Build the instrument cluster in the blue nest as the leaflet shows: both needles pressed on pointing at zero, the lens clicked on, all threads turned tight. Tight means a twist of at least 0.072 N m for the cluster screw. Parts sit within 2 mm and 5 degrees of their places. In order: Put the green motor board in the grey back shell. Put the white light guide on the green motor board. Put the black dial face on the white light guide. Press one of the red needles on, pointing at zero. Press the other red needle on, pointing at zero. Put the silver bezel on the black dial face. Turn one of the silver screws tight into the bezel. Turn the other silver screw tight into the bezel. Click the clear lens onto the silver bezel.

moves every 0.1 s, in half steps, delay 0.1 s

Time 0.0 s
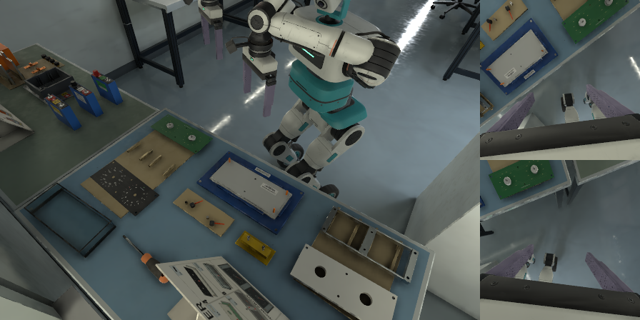C549 R472633511500600500458500591128e501578579 L513637429500600500458500591128e581582401

hold
R500494500 L500494500
R500482500e500482500 L500482500e500482500
R500464500e500464500 L500466500e500464500
R500454500e501456499 L500454500e500456500
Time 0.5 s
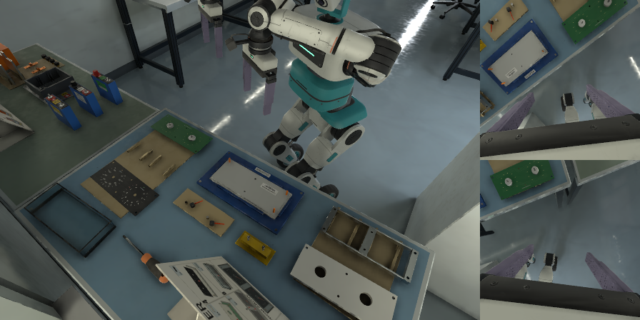C549 R472629511500600500458500591128e501574579 L513632429500600500458500591128e581578401

R500452500e501458499 L500450500e499458501
R500454500e501460499 L500454500e499458501
R500460500e500462500 L500462500e500460500
R500468500e499462501 L500466500e501462499
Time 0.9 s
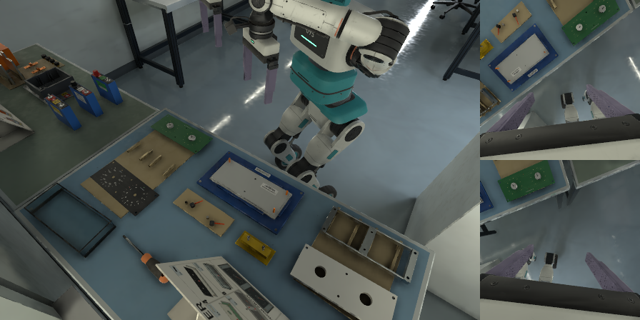C549 R472619511500600500458500591128e502565579 L513622429500600500458500591128e581568401

R500480500e497466503 L500478500e500468497
R500492500
L500500500
hold
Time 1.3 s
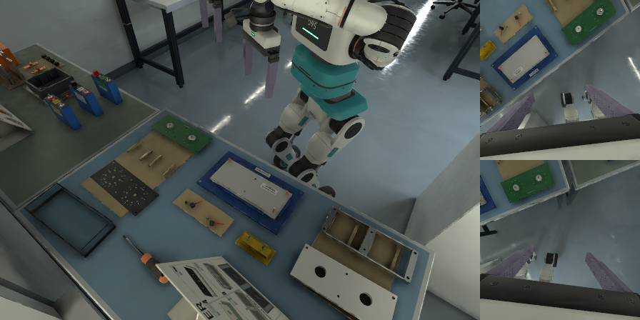C549 R472616511500600500458500591128e501561579 L513619429500600500457500591128e581564401

hold
hold
B500500502
B500500512
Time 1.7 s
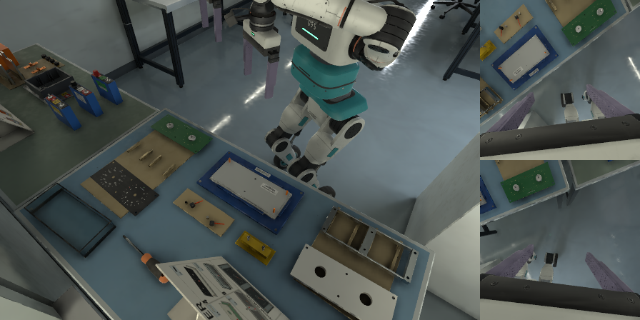C549 R472616511500600500457500590128e501561579 L513619429500600500457500590128e582564401

B500500526
B500500541
R501500496 L501500496 B500500553
B500500562
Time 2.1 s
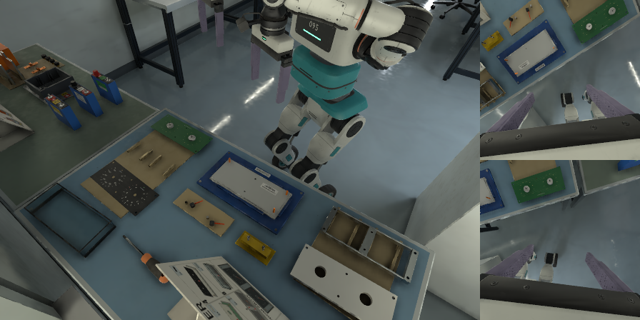C549 R474616496500600500447500585128e495561567 L524619419500600500447500585128e596564399

L502500499 B500500567
B500500569
B500500567
B500500562
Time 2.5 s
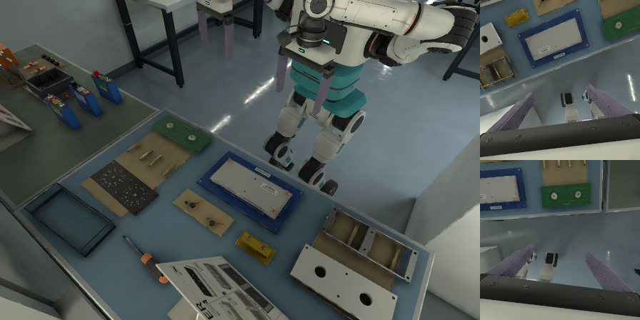C549 R480616473500600500432500574128e488561549 L544619407500600500432500574128e614564400

B500500553
B500500541
B500500527
R499500503 B500500512
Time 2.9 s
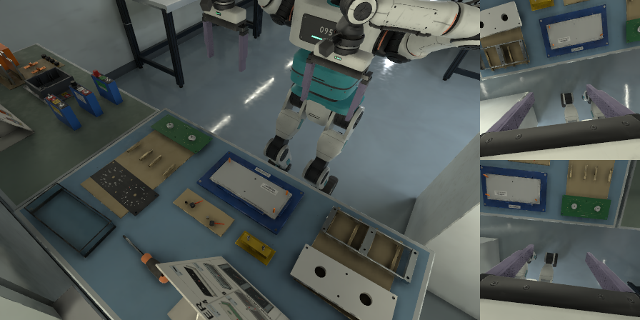C549 R489616454500600500422500562128e484560528 L562619399500600500422500562128e636564405

R497500503 L496500501 B504500502
B513500499
B524500500
B535500501
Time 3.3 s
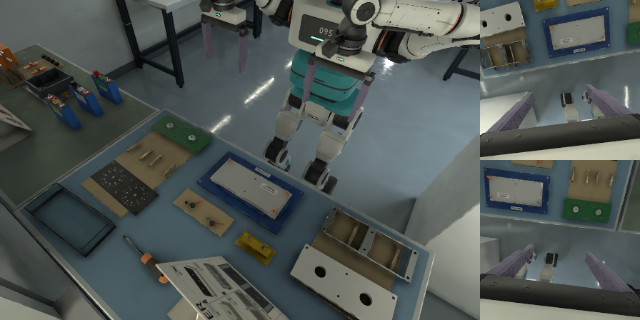C549 R485616451500600500421500562128e480561524 L559619396500600500421500562128e632564401

L499502498 B544500500
B552500500
B558500500
B562500500
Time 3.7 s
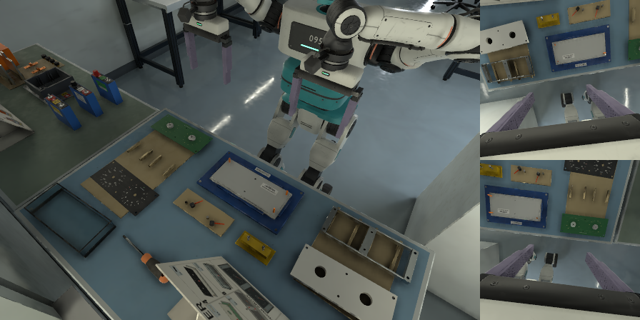C549 R471616433500600500421500562128e467561507 L545619378500600500421500562128e619564383

B563500500
B564500500
B563500500
B560500500
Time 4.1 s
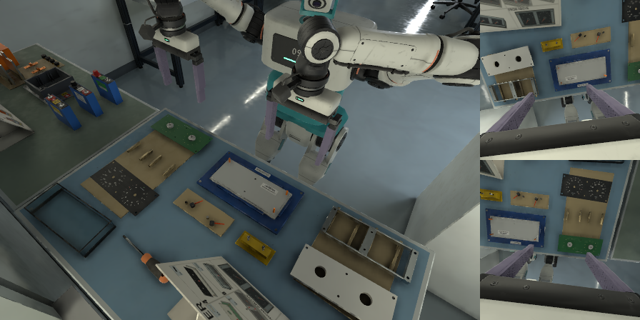C549 R454616410500600500421500562128e449561484 L527619355500600500421500562128e601564361

B554500500
B548500500
B540500500
B530500500
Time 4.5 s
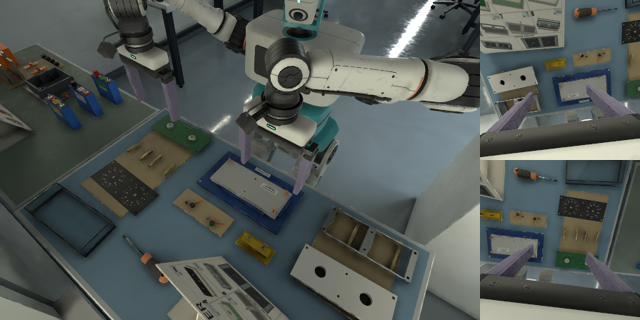C549 R440616392500600500421500562128e435561467 L513619338500600500421500562128e587564343

B520500500
B509500500
hold
hold
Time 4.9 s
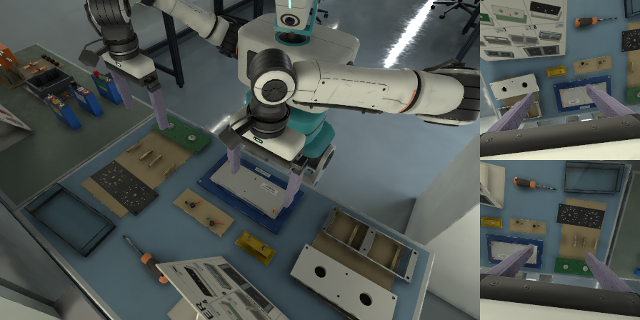C549 R437616388500600500421500562128e432561462 L510619333500600500421500562128e584564339

B501500500 E497504
E483521
E465543
E454555
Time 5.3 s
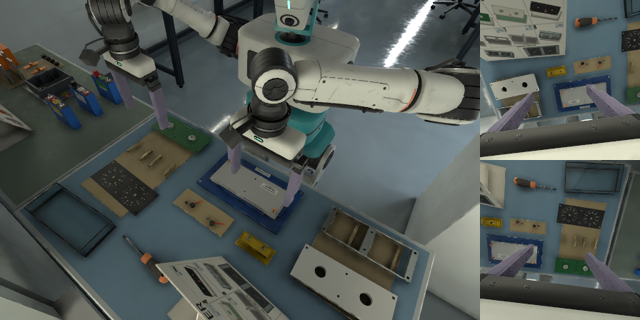C549 R436616388500600500421500562128e432561462 L510619333500600500421500562128e584564339

E461546
hold
hold
hold
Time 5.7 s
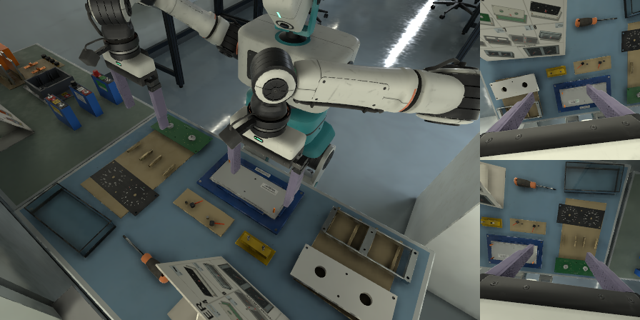C549 R436616388500600500421500562128e432561462 L510619333500600500421500562128e584564339

hold
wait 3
L501502497500498500500
L509506488500490500500
L521516473501474502500e522520487
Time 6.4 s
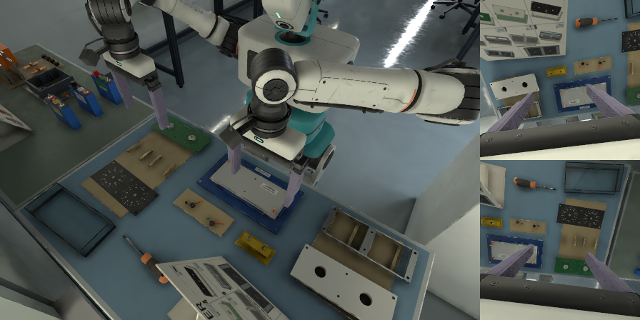C549 R436616388500600500421500562128e432561462 L510619333500600500420500560128e584564339

L537526457502458503500e539536479
L551536441504444502500e554546477
L565546433504432502500e564554478
L581558428504422502500e574560484
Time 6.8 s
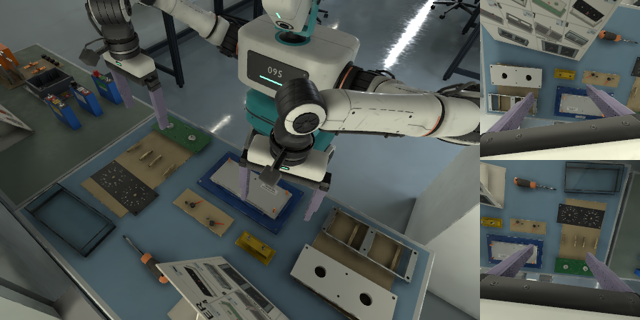C549 R436616388500600500421500562128e432561462 L521628320497600502402497521128e596574334

L592564428503416501500e581564491
L601568435502412499500e583564499
L606568444501414497500e581564507
L607564453501420495500e575556516
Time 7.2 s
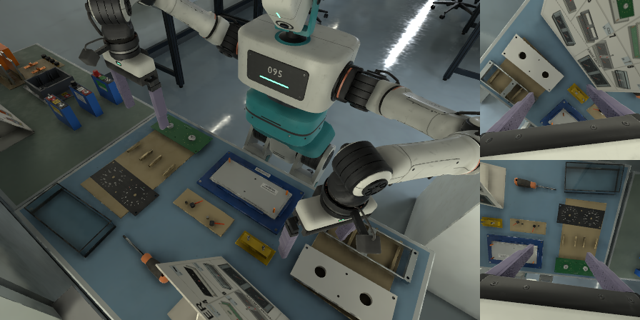C549 R437616388500600500421500562128e432561462 L540641307496600502407497463128e610585333

L600556464501428495500e563542520
L583546476499438494500e554538521
L565534484499454494500e538528517
L542522492500472496500
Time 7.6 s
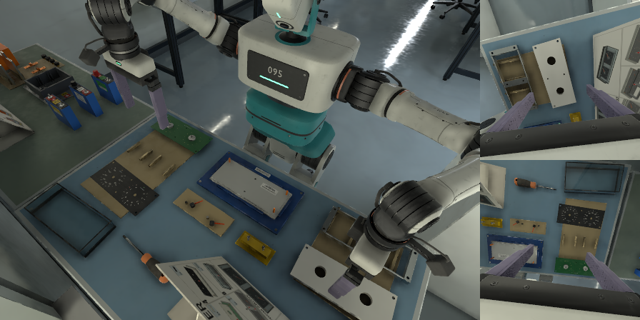C549 R437616388500600500421500562128e432561462 L563653299499600501441500419128e626597337

L517508497
L503502501
L500500500500500500500
hold
